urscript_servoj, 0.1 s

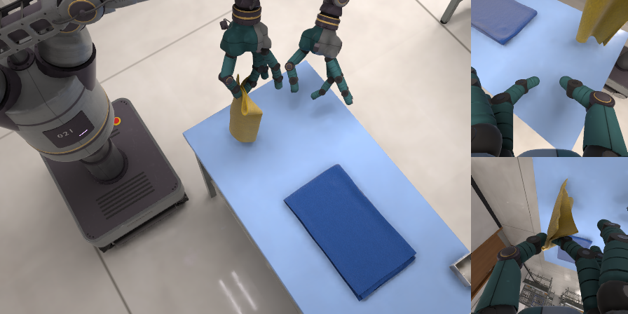R joints -75 88 -14 34 -18 88 -21, 439 555 1116, 34 -32 -88, 0 94 -34, 1, tips 0 -18 233, 37 125 233, 0 11 234, -37 124 232. L joints 75 66 12 40 19 84 -42, 463 816 893, 41 -59 -69, -82 -57 1, 49, tips 0 40 231, 37 -164 206, 0 -38 234, -37 -161 209. Torso joints 213. Camera 1093 176 2396, -34 17 -93, 54 84 -5
servoj([-1.3071, 1.5405, -0.2426, 0.6010, -0.3068, 1.5367, -0.3658]) # right
rq_move(253) # right
set_thumb([0.000, -0.018, 0.233]) # right
set_index([0.037, 0.125, 0.233]) # right
set_middle([0.000, 0.011, 0.234]) # right
set_ring([-0.037, 0.124, 0.232]) # right
servoj([1.3129, 1.1494, 0.2163, 0.7063, 0.3240, 1.4647, -0.7390]) # left
rq_move(192) # left
set_thumb([0.000, 0.040, 0.231]) # left
set_index([0.037, -0.164, 0.206]) # left
set_middle([0.000, -0.038, 0.234]) # left
set_ring([-0.037, -0.161, 0.209]) # left
set_torso([0.213])

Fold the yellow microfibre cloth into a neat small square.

servoj([-1.3069, 1.5415, -0.2427, 0.5990, -0.3070, 1.5388, -0.3665]) # right
rq_move(255) # right
set_thumb([0.000, -0.002, 0.226]) # right
set_index([0.037, 0.124, 0.233]) # right
set_middle([0.000, -0.010, 0.225]) # right
set_ring([-0.037, 0.123, 0.232]) # right
set_thumb([0.000, 0.041, 0.231]) # left
set_index([0.037, -0.164, 0.207]) # left
set_middle([0.000, -0.038, 0.235]) # left
set_ring([-0.037, -0.164, 0.206]) # left
